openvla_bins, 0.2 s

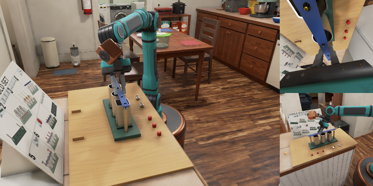R -78 -7 859, 16 98 -8, 96 -13 25, 22. Base. Camera 537, -1 -89 -45

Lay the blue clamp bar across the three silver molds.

127 132 130 128 128 128 2 128 128 128
